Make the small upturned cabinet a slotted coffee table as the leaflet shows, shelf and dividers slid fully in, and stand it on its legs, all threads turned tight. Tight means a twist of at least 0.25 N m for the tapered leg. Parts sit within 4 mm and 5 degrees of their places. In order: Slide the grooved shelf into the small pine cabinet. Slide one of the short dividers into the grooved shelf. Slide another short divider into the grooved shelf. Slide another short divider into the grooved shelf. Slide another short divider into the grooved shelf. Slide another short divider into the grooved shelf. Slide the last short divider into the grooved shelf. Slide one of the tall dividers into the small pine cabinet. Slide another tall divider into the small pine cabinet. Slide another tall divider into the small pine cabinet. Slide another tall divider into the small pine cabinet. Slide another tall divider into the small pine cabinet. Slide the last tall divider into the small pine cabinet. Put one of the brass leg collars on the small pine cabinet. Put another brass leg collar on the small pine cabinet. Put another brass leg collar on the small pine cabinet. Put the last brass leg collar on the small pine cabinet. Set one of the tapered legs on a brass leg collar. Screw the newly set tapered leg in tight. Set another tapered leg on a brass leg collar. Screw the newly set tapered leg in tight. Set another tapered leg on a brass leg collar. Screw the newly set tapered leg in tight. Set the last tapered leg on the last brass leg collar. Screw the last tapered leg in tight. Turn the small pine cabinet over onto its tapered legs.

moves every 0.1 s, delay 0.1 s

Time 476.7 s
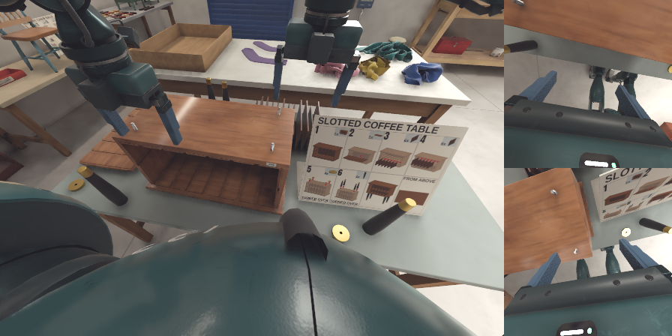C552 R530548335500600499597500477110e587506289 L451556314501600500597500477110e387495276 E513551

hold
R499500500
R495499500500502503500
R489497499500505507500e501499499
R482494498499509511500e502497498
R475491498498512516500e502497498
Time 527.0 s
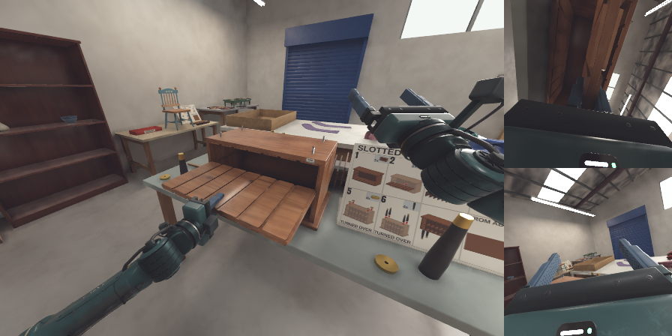C525 R570502350493454588600500508110e629557261 L478574356538500593499400501018e398598266 E502525

hold
hold
hold
hold
L500496500
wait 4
L499496499
L500496500
L501496502
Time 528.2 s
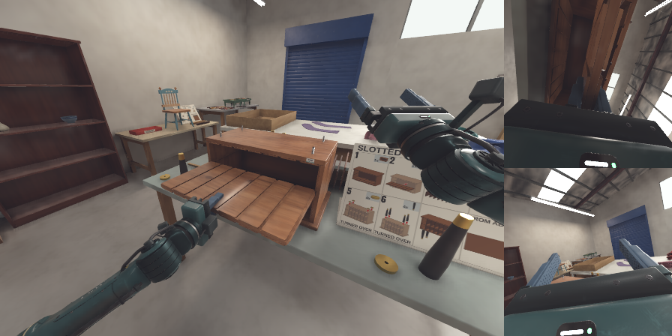C525 R570502350493454588600500508110e629557261 L477573356538500593499400501018e398598266 E502525

L503496504
L503496504503500499500
L503496504
L503497504
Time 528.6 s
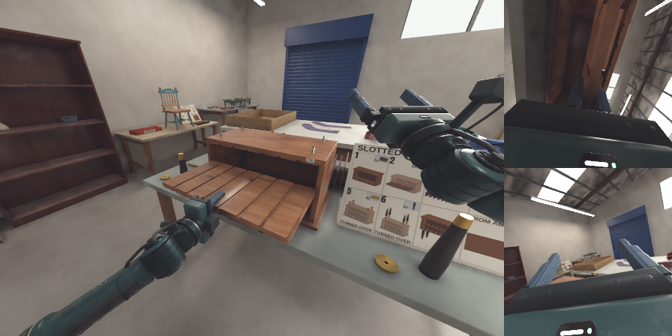C525 R570502350493454588600500508110e629557261 L478573358538500592499400500018e399598267 E502525

L503497504
L500498500503500499500
L500498498502498499500
hold
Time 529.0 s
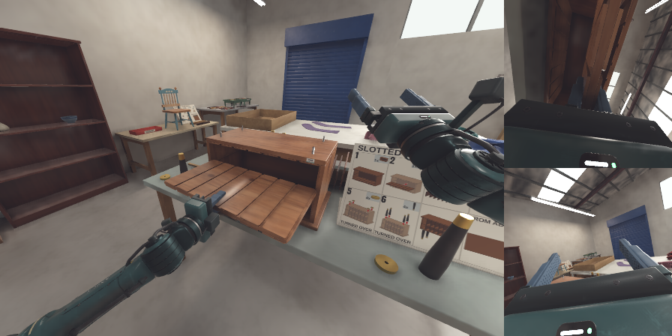C525 R570502350493454588600500508110e629557261 L478574358538500592499400501018e399598267 E502525

L501496500
hold
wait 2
L499496498
L498496497
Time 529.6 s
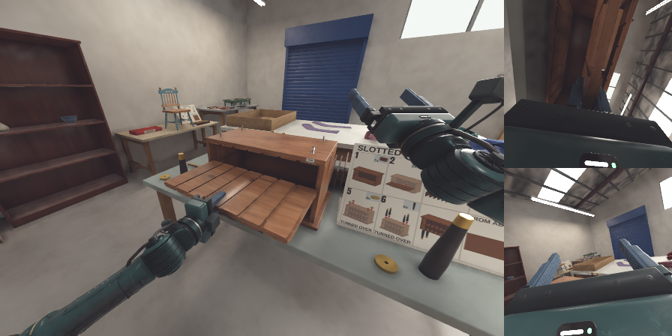C525 R570502350493454588600500508110e629557261 L478573358538501593499400501018e399598267 E502525

L498496496
hold
L499496498
hold
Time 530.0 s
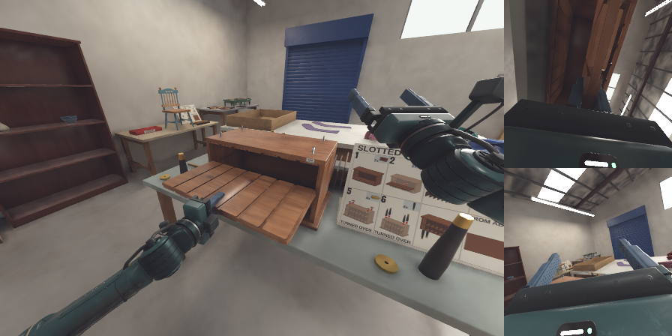C525 R570502350493454588600500508110e629557261 L478573356537501593499400501018e398598266 E502525

L500497499
L500497499
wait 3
L500497499
L499499498
